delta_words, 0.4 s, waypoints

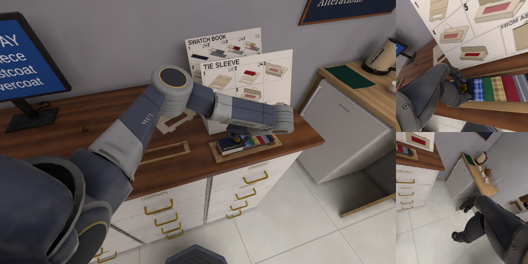R 499 365 -36, 0 100 0, 51 0 86, 63, tips 15 8 124, 24 85 125, 6 86 125, -10 40 66, -21 39 60. L 159 543 416, 0 100 0, 66 -1 -75, 28, tips 15 -26 124, 24 -69 126, 7 -68 126, -10 -40 66, -22 -39 59. Base. Head 21 50. Camera 603, 0 77 64, 100 0 0

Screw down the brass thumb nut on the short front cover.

R right 0 close 1t500500500i500500500m500500500r500500500l500500500 L right 0 ccw 35 close 8t500496500i500505500m500505500r500500500l500500500 B500500500 E500500
